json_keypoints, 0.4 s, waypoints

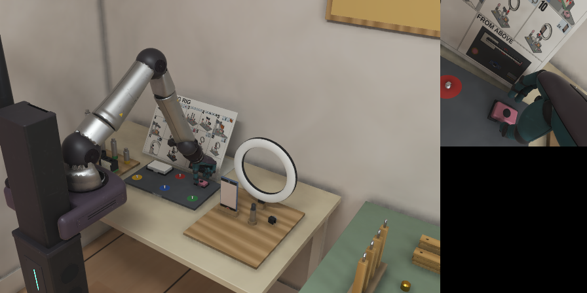R 579 -53 787, 1 3 -100, 100 -1 0, 43, tips 15 18 124, 24 76 125, 6 75 125, -10 41 65, -22 40 59. Base. Camera -679 -1016 1781, 72 50 -47, 58 -81 2
{"arm": {"points": [578.6, -57.2, 906.6, 547.9, -53.0, 786.5, 610.5, -53.4, 786.8], "thumb": [15.1, 17.9, 124.5], "index": [23.8, 75.5, 125.3], "middle": [5.9, 75.4, 125.5], "ring": [-9.8, 41.1, 65.2], "little": [-21.5, 39.6, 58.6]}, "base": [0.0, 0.0, 0.000]}

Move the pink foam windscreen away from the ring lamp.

{"arm": {"points": [578.2, -56.8, 917.1, 547.5, -53.7, 797.0, 610.0, -54.1, 797.2], "thumb": [15.2, 17.6, 124.5], "index": [23.8, 75.3, 125.3], "ring": [-9.8, 40.1, 65.5], "little": [-21.5, 38.6, 59.6]}, "base": [-0.1, -0.1, 0.000]}
